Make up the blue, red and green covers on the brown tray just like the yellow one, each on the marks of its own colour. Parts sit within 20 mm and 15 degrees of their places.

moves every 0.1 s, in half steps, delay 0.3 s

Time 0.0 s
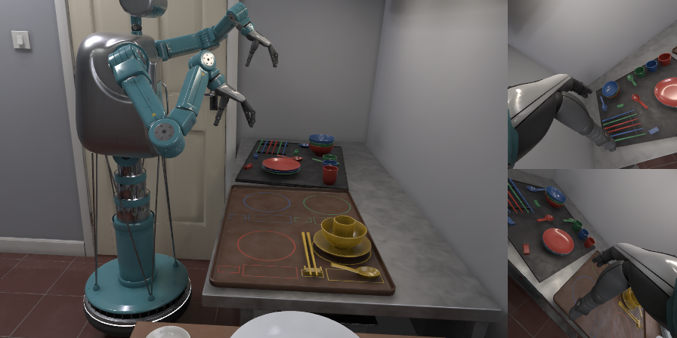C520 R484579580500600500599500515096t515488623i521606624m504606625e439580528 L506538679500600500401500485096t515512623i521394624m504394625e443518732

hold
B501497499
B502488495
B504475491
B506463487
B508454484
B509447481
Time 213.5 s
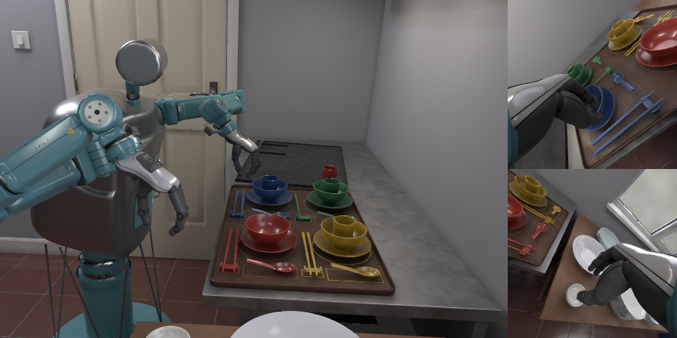C520 R461589415500600500594500465048t515515624i521578626m504578625e381581402 L496610549500600495400500506012t515467625i521440626m504439626e480569623

L507502614502502500500
L509502614
L509500614502502500500
L509498614
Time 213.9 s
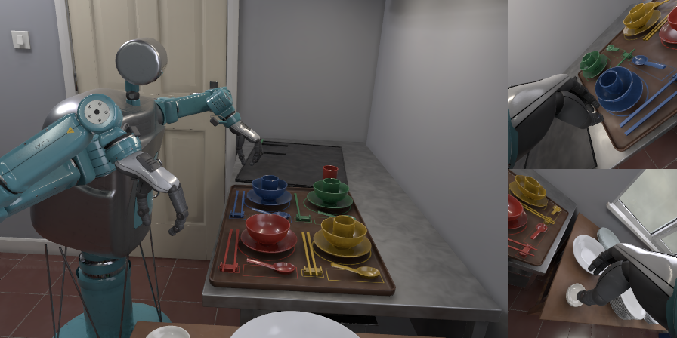C520 R461589415500600500594500465048t515515624i521578626m504578625e381580402 L498610573500600496400500507012t515467625i521440626m504439626e464571647

L509500616
L509500616502502500500
L509500614
L510500612502502500500
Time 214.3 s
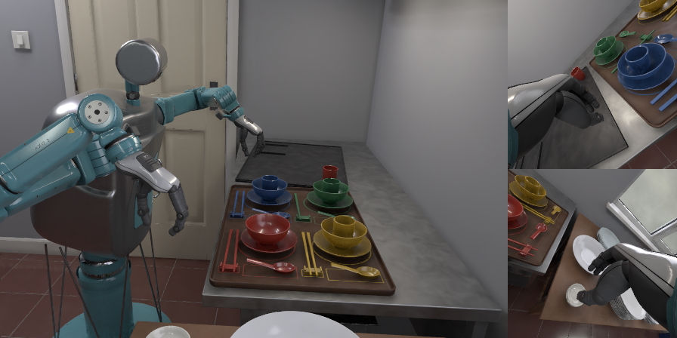C520 R461589415500600500594500465048t515515624i521578626m504578625e381580402 L500610598500600497400500508012t515467625i521440626m504439626e441574662

L509500614
L509500614502502498500
L509500614
L507502614502502500500e469504502
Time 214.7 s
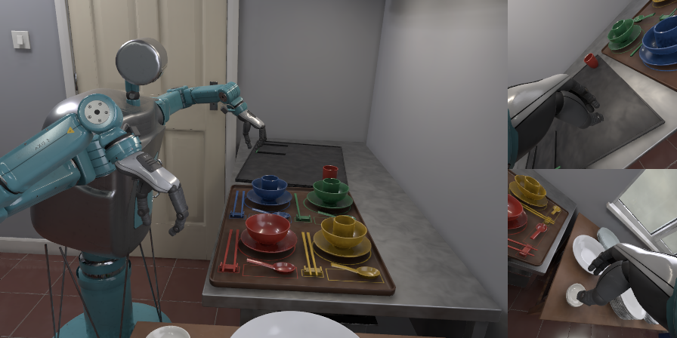C520 R461589415500600500594500465048t515515624i521578626m504578625e381580402 L502610622499600497400500510012t515467625i521440626m504439626e421575668

L507502614e482506502
L509502614502502500500e492506503
L509504614
L510510612504502499500
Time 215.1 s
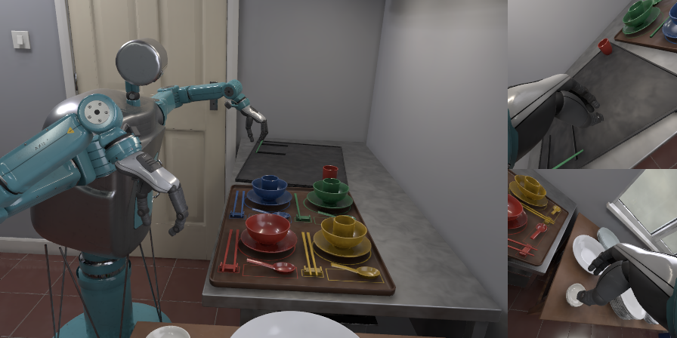C520 R461589415500600500594500465048t515515624i521578626m504578625e381581402 L503610647500600498401500511012t515467625i521440626m504439626e411575669

L510518610
L508526610502502500500
L507542602502502500500
L507554588
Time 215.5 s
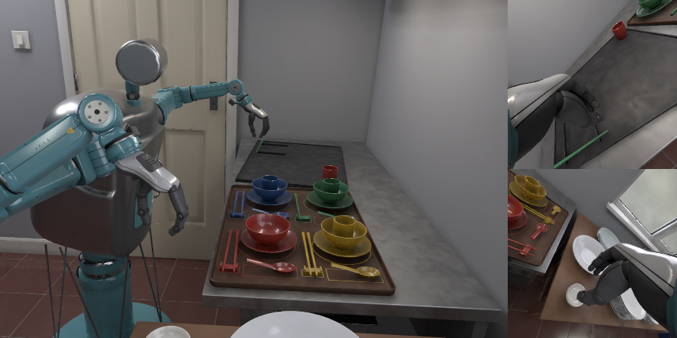C520 R461589415500600500594500465048t515515624i521578626m504578625e381581402 L506611671500600499401500512012t515467625i521440626m504439626e411575669

L504562561
L502560533504502501500
L500538514
hold
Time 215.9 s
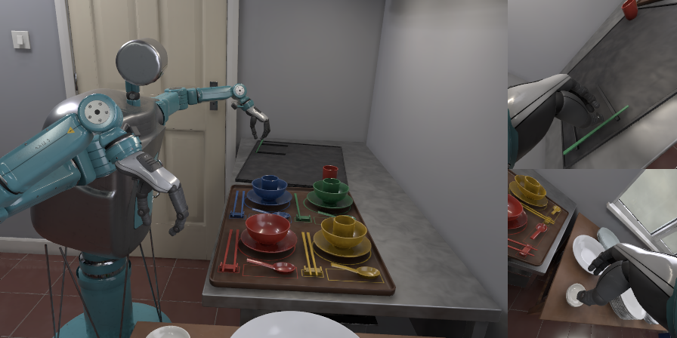C520 R461589415500600500594500465048t515515624i521578626m504578625e381581402 L507621691500600499401500513012t515467625i521440626m504439626e418576668

hold
hold
hold
L500514498498500500500
L500526498
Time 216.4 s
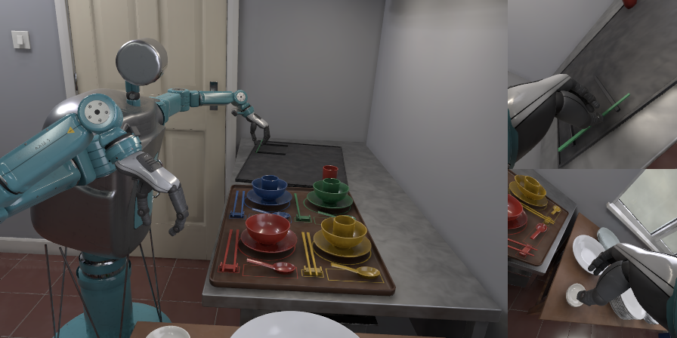C520 R461589415500600500594500465048t515515624i521578626m504578625e381581402 L507627694500600501401500514012t515467625i521440626m504439626e420577668

L500528498
L500522500t500495500i500504500m500503500
L500514500t500493500i500506500m500506500
L502508500i500506500
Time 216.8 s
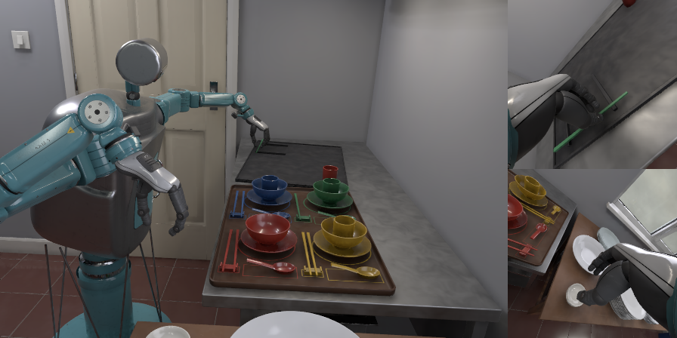C520 R461589415500600500594500465048t515515624i521578626m504578625e381581402 L507631693500600500401500514012t515467625i521440626m504439626e420577668

L500504500t500494500i500507500m500506500
Lt500498499i500501499m500506499
Lt501494498i500504498m500501499
Lt501489496i500506497m500502498
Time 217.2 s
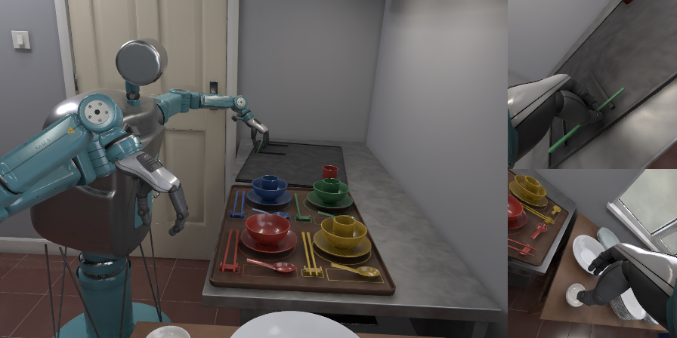C520 R461589415500600500594500465048t515515624i521578626m504578625e381581402 L507633693500600500401500514003t515462625i521444626m504444626e421578668

L500496500t501485495i500508497
L500486500m500503498
L500464500t501488496i499508497
L500448500m500505498
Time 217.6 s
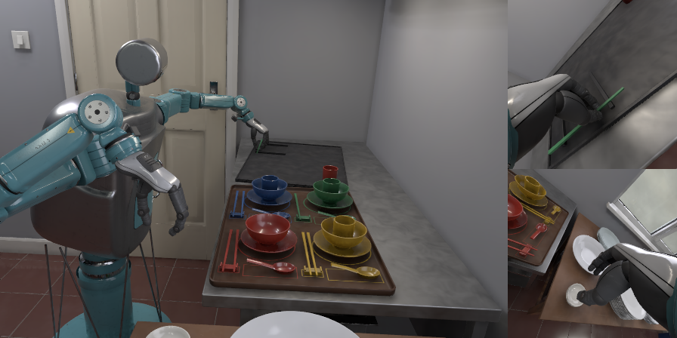C520 R461589415500600500594500465048t515515624i521578626m504578625e381581402 L507633693500600500401500514001t515461625i521445626m504445625e421578668

L500460500
hold
hold
hold
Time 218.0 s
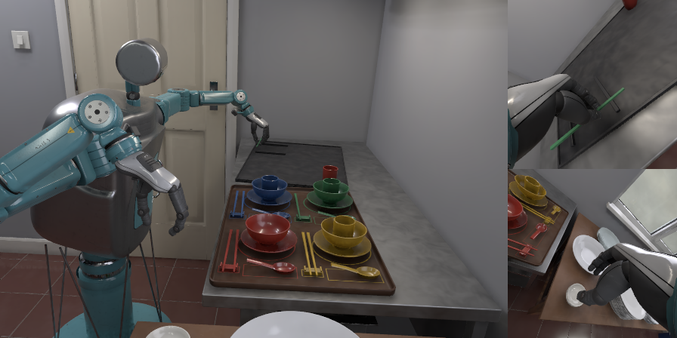C520 R461589415500600500594500465048t515515624i521578626m504578625e381581402 L507626693500600500401500514001t515460625i521445626m504444626e420577668

hold
hold
hold
L502500498
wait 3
L505478478
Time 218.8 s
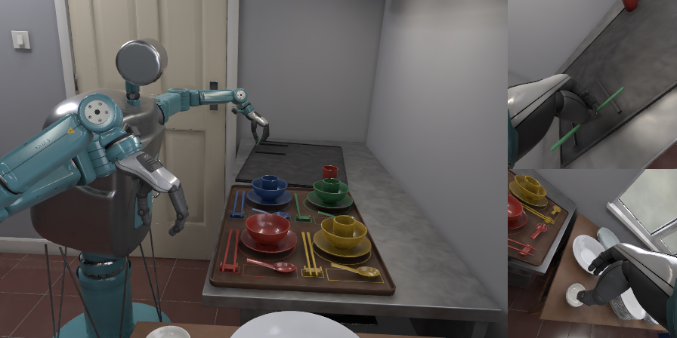C520 R461589415500600500594500465048t515515624i521578626m504578625e381581402 L507625693500600500401500514001t515460625i521445626m504445626e420577668

L510460451500498500500
L518458422
L523472402498498500500
L524482392498498500500
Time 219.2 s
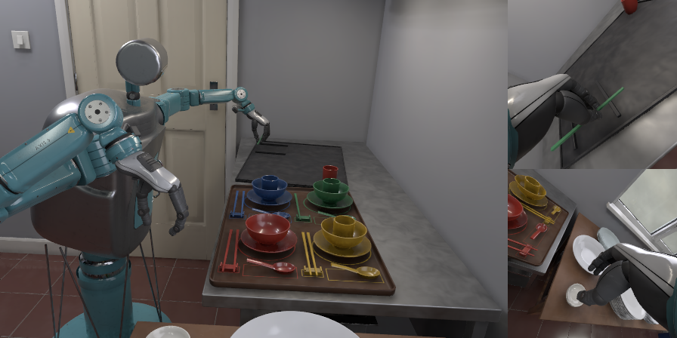C520 R461589415500600500594500465048t515515624i521578626m504578625e381581402 L508622690500600500401500514001t515460625i521445626m504445626e420576668

L525490388498496500500
L527494389
L527498389
L527498389500498500500
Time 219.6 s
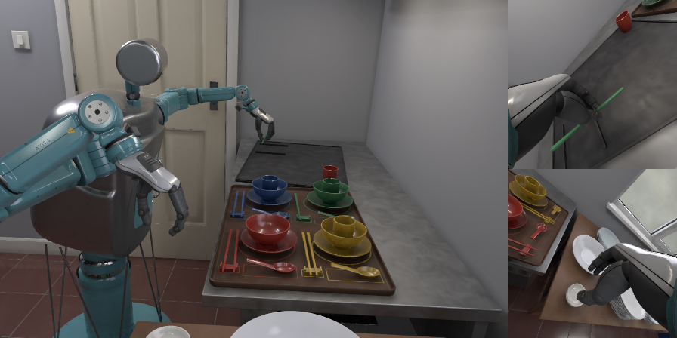C520 R461589415500600500594500465048t515515624i521578626m504578625e381581402 L513617669500600500401500512001t515460625i521445626m504445626e418576668

L525500388498496500500e545498494
L525500388e552498489
L525498388498498500500e558496485
L525500388
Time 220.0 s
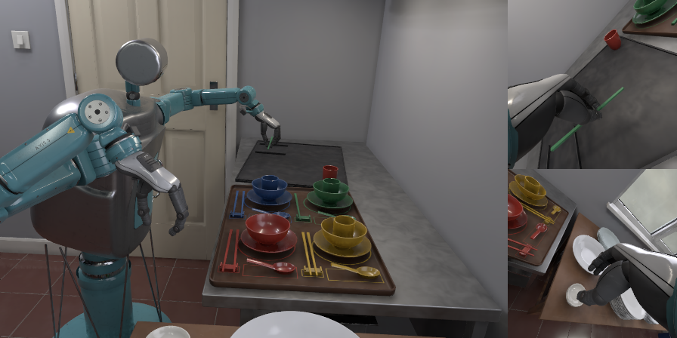C520 R461589415500600500594500465048t515515624i521578626m504578625e381581402 L518616646500600500401500510001t515460625i521445626m504445626e424576667

L526500390500498500500
L526500390500496500500
L525500388498496500500
L525500388e579496454
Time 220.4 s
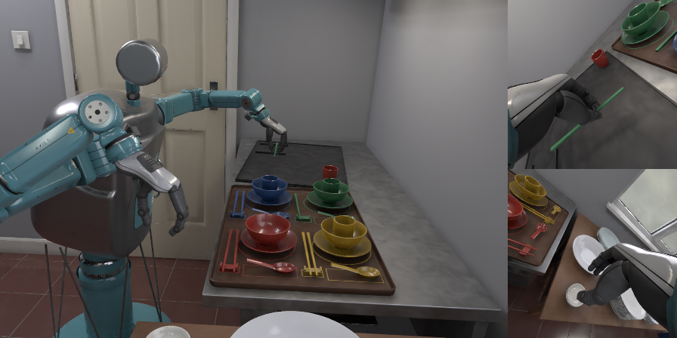C520 R461589415500600500594500465048t515515624i521578626m504578625e381581402 L524616622500600499400500509001t515460625i521445626m504445626e436576664

L525500388500498500500e580492446
L527498389e579492438
L527500389498498500500e576494429
L524500390498496498500
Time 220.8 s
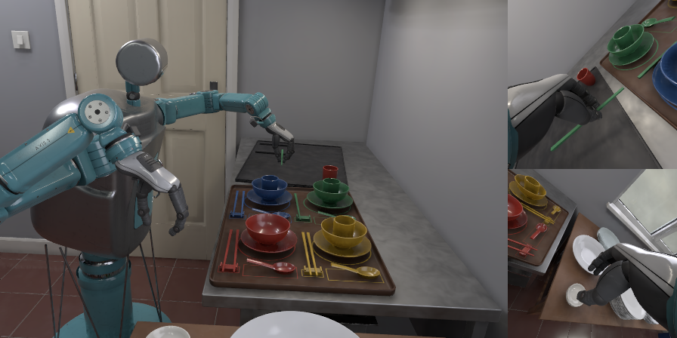C520 R461589415500600500594500465048t515515624i521578626m504578625e381581402 L529616598500600498400500506001t515460625i521445626m504445626e453576656

L524500390
L525500388500498500500
L527500389500498500500
L527502389500498500500e547492401
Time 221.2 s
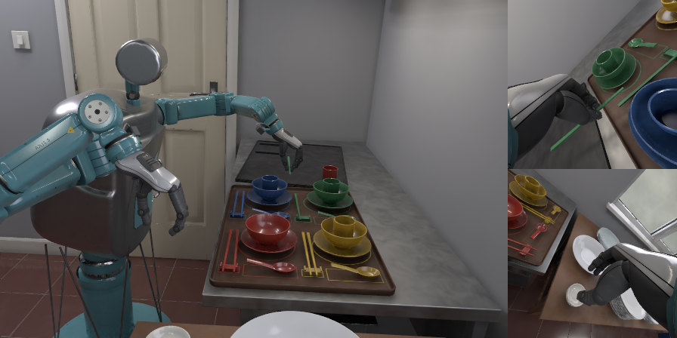C520 R461589415500600500594500465048t515515624i521578626m504578625e381580402 L535616574500600498400500504001t515460625i521445626m504445626e469574641

L524506390498498500500e539492398
L524520394498498498500
L521540404500498498500
L515560431500498500500
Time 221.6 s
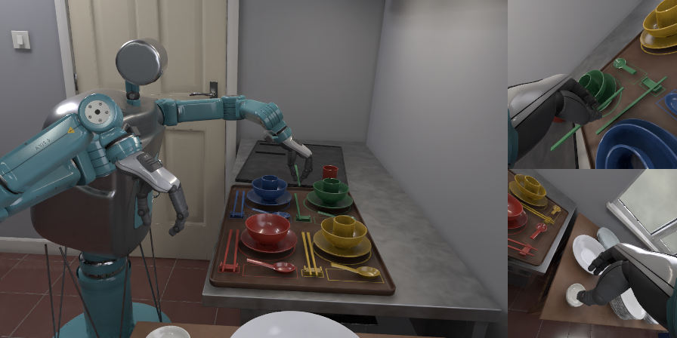C520 R461589415500600500594500465048t515515624i521578626m504578625e381580402 L540616551500600498400500503001t515460625i521445626m504445626e482574621

L509572459498498500500
L506566485498498498500
L502550496
L500526500e500506500
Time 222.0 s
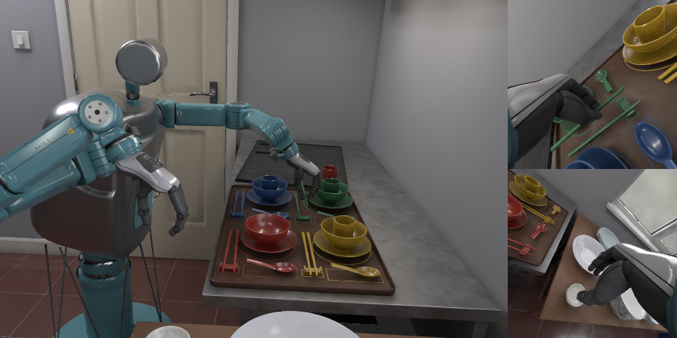C520 R461589415500600500594500465048t515515624i521578626m504578625e381581402 L544626533500600498400500501001t515460625i521445626m504445626e486577601

Le500496500
hold
hold
hold
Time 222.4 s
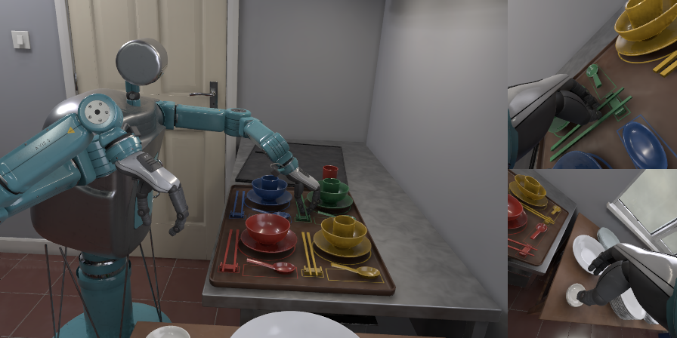C520 R461589415500600500594500465048t515515624i521578626m504578625e381581402 L545635532501600498400501500001t515460625i521445626m504445626e486583599

L502500500t501494499i499504499m500503499
Lt499500500i500501500m500501500
Lt500501500i500499500m500499500
L500496500t500501500i500498500m500498500
L500470500t500501500i500497500m500497500
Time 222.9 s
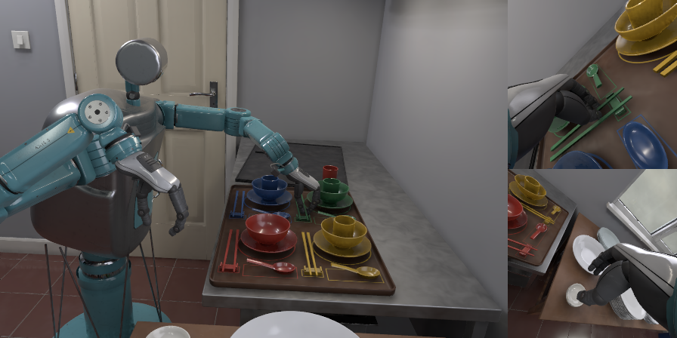C520 R461589415500600500594500465048t515515624i521578626m504578625e381580402 L545635532501600497400501500001t515461625i521445626m504445626e486582599

L502440502t500498500i500501500m500501500
L505416511502500500500t500504500i500496500m500496500
L509406521t500510499i500491499m500491499
L521410543t500515499i500486499m500485499
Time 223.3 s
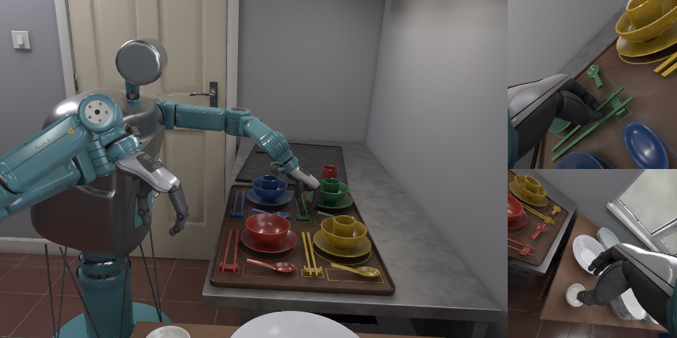C520 R461589415500600500594500465048t515515624i521578626m504578625e381580402 L545632532500600497400500500005t515463625i521443626m504443626e486581599

L530426566t500518500i500483500m500484500e493458539
L538452584t500518500i500482500m500482500
L542476592502502500500t500518500i500483500m500483500
L544492598i500489500m500489500
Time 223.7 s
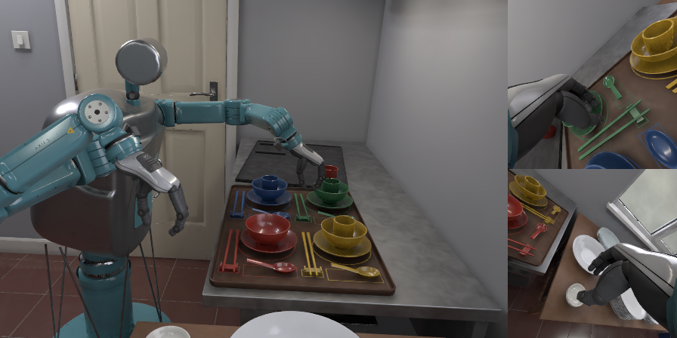C520 R461589415500600500594500465048t515515624i521578626m504578625e381580402 L547614536500600498400500500021t515470625i521435625m504434625e486573602

L544498598
L543502600
L544506598
L544508598502500500500e493502525
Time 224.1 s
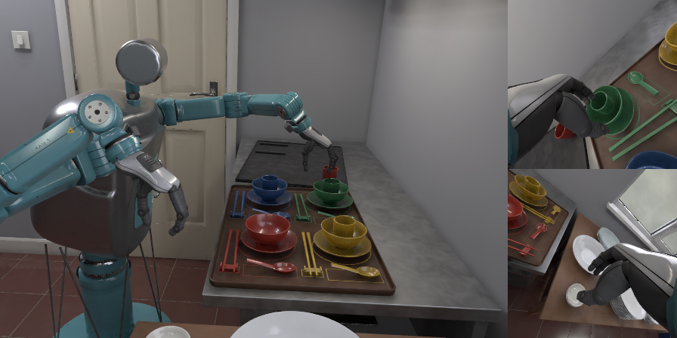C520 R461589415500600500594500465048t515515624i521578626m504578625e381581402 L556607556500600499400500501062t515491625i521415625m504414625e484570612

L544510598e496500518
L542514594e496506512
L539524588500500500500e499512504
L529534568
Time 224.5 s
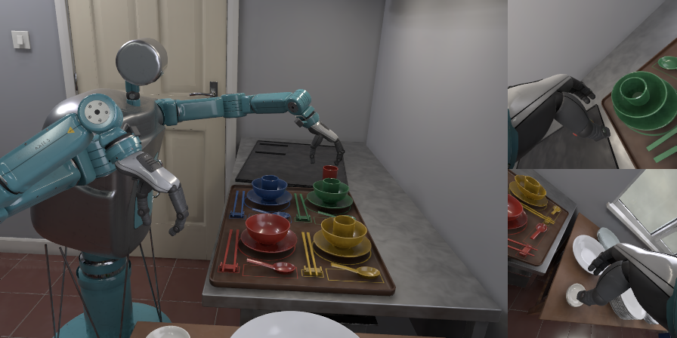C520 R461589415500600500594500465048t515515624i521578626m504578625e381581402 L566608579500600500400500501065t515494625i521413626m504413625e481571621

L520540545502502500500
L511526522
hold
hold
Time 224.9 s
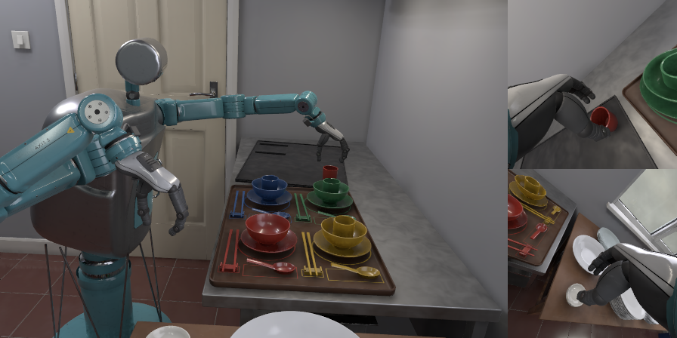C520 R461589415500600500594500465048t515515624i521578626m504578625e381580402 L573613595499600499400499501066t515494625i521413626m504413625e481573621

hold
hold
L498518500
L498538498498500498500
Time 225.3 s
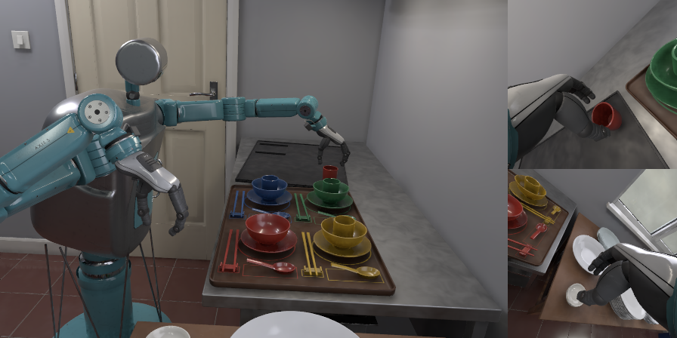C520 R461589415500600500594500465048t515515624i521578626m504578625e381580402 L574616598499600500400499502066t515494625i521413626m504413625e482575620

L500542500
L500534500t501498500i500502500m500503500
L498520498t501492500i500508500m500508500
Lt500489500i500511500m500512500
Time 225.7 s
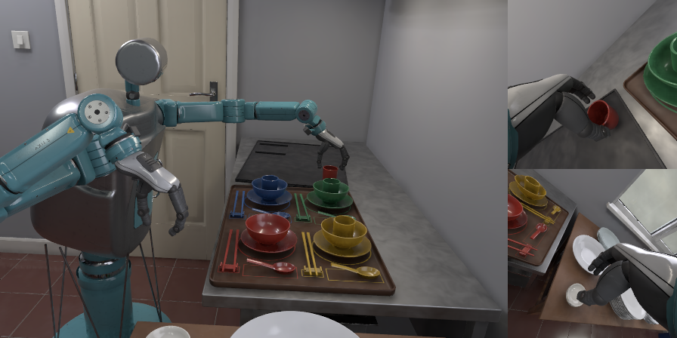C520 R461589415500600500594500465048t515515624i521578626m504578625e381580402 L574621597500600500400500502066t515494625i521413626m504413625e481577621

L500502500t500489500i500510500m500507500
Lt500497500i500505500m500506500
Li500502499m500501499
Lt500493499i500504499m500503499
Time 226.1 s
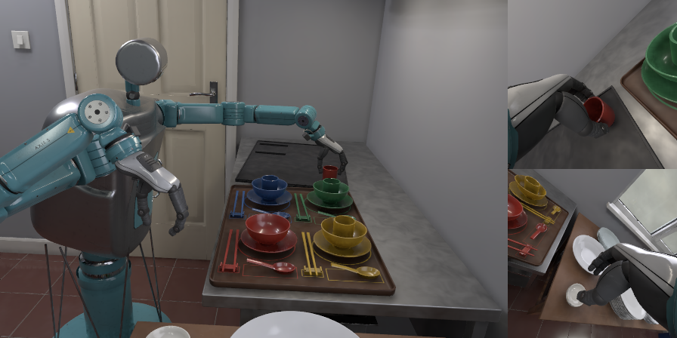C520 R461589415500600500594500465048t515515624i521578626m504578625e381580402 L574625597500600500400500502050t515486625i521421626m504422626e481580622

Lt501487498i499507499m500503499
Lt501487498m500504499
L500494500t501486498i499509499m500506499
L500484500i500510499
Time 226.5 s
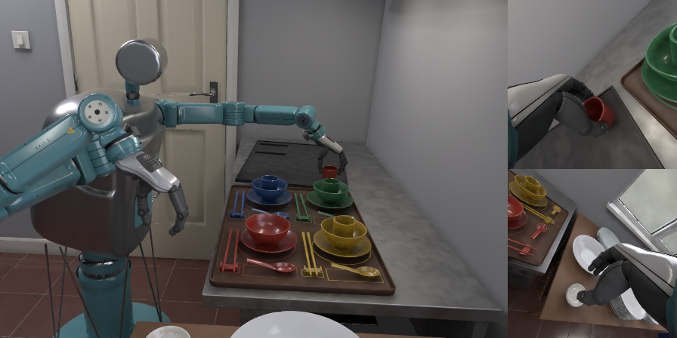C520 R461589415500600500594500465048t515515624i521578626m504578625e381580402 L574625597500600500400500502048t515486625i521423625m504423625e481580622

L500462500t500487498m501507499
L500448500
L500462500
L500484500
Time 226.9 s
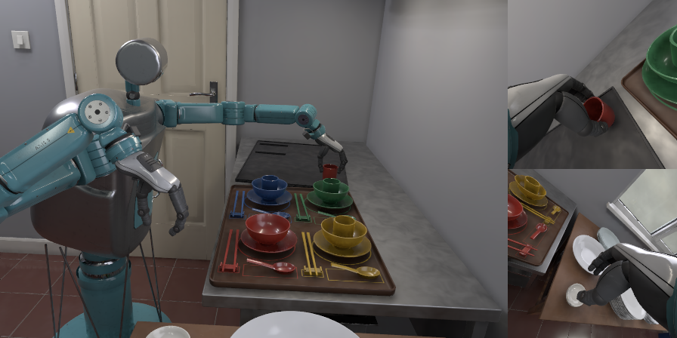C520 R461589415500600500594500465048t515515624i521578626m504578625e381580402 L574623597500600500400500502047t516485624i521423625m504423625e481579622

hold
hold
hold
L495470489502502500500
L489442476502506500500
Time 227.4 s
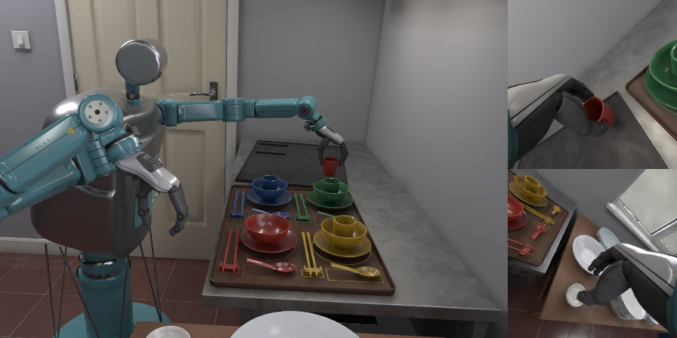C520 R461589415500600500594500465048t515515624i521578626m504578625e381580402 L574616597500600499400500502047t515486624i521424626m504423626e481576622

L474432450500510500500e498464504
L461444428500512500500e497468506
L455458413500512500500e498478500
L452470405500512500500e501484492
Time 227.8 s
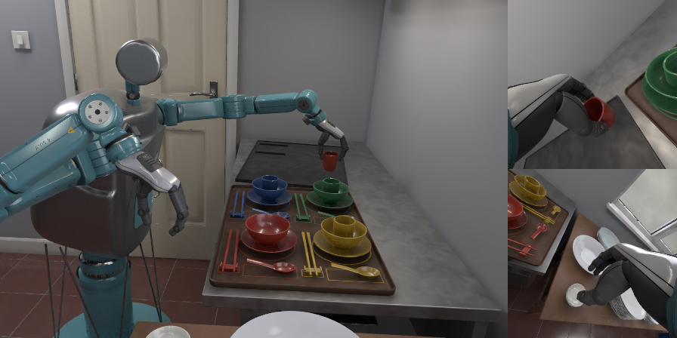C520 R461589415500600500594500465048t515515624i521578626m504578625e381580402 L572608594500600500400500505047t515486624i521424626m504423626e481573621

L448480402500512500500
L448490402500512502500
L450494401500512502500
L448498401500512500500
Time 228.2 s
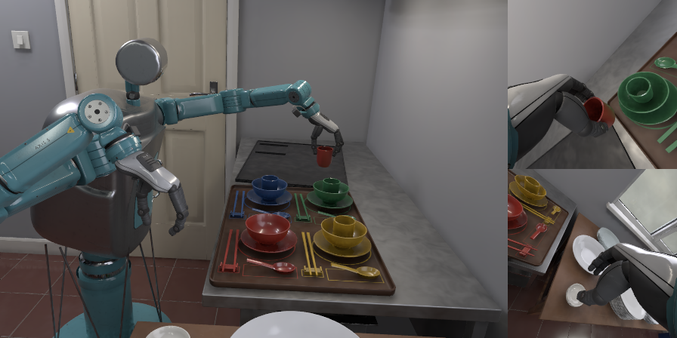C520 R461589415500600500594500465048t515515624i521578626m504578625e381580402 L562600575501600500401501514047t515486624i521424626m504423626e481568621

L448498401500512500500e508490467
L448500402500512502500
L450498401500512500500
L448500401498512500500
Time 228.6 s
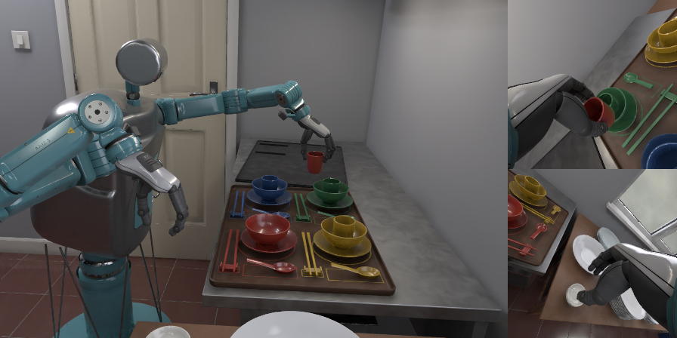C520 R461589415500600500594500465048t515515624i521578626m504578625e381581402 L551599554501600501403501523047t515486624i521424626m504423626e482567616

L448500402498512500500
L448500402500512502500e506488440
L450500401500512502500
L450500401500512500500
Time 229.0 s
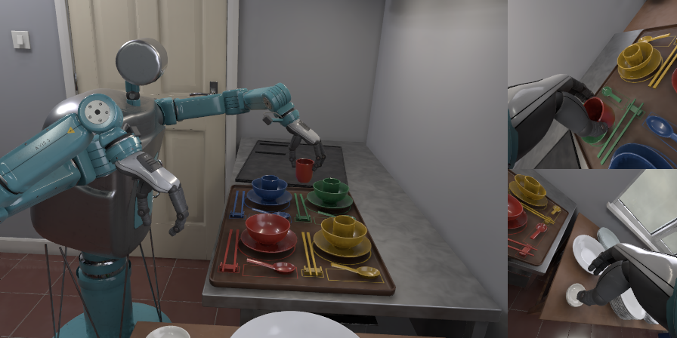C520 R461589415500600500594500465048t515515624i521578626m504578625e381580402 L541599533501600500405501531047t515486624i521424626m504423626e485566607

L448502402500512500500
L448504402500512500500e493490429
L448508401498512500500e487478426
L450514403500512498500e484484425
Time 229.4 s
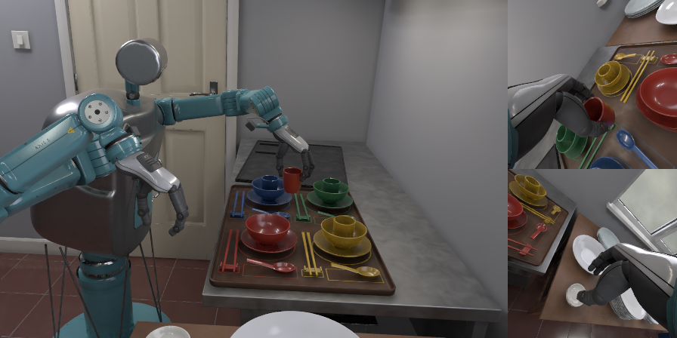C520 R461589415500600500594500465048t515515624i521578626m504578625e381580402 L530599512500600501408500539047t515486624i521424626m504423626e486564593

L453528409500512500500e484502425
L458546420500512500500
L472564450
L488574480498504500500
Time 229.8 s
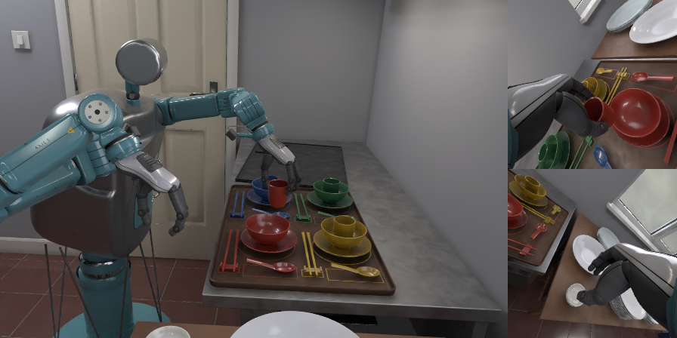C520 R461589415500600500594500465048t515515624i521578626m504578625e381580402 L519602491501600501412500547047t515486624i521424626m504423626e483561576

L500566498
L502548500
L498524500
L498506500
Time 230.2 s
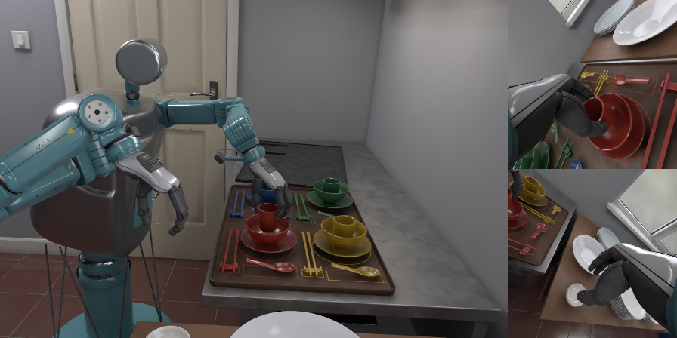C520 R461589415500600500594500465048t515515624i521578626m504578625e381580402 L514616482500600501414500551047t515486624i521424626m504423626e482567567

hold
hold
Lt502486499m500505499
L500500500t501493499i500504499m500503499
Lt499500500i500501500m500501500
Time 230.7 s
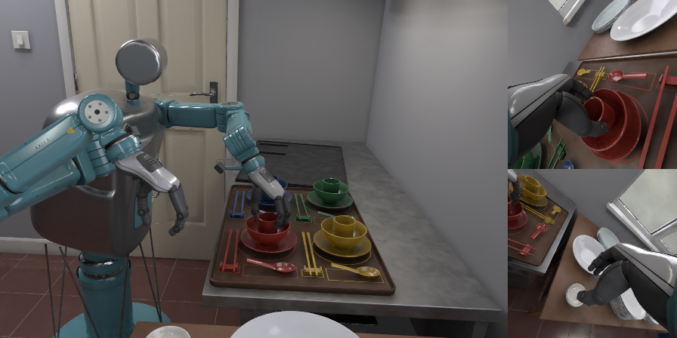C520 R461589415500600500594500465048t515515624i521578626m504578625e381580402 L514620482501600500414500552047t515486624i521424626m504423626e482571568

Lt499501500i500499500m500499500
Lt499501500i500498500m500498500
Lt500501500i500497500m500497500
Lt500502500i500497500m500497500
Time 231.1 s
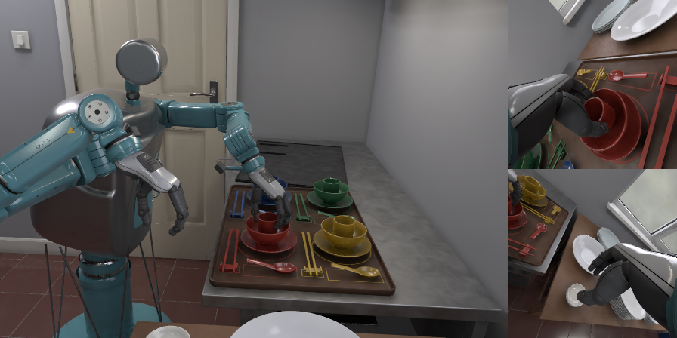C520 R461589415500600500594500465048t515515624i521578626m504578625e381580402 L514620482500600500414500551049t515487624i522423625m504423626e482571568

Lt500506500i500492500m500493500
Lt500505500
Lt500503500
Li499499500
L500484500
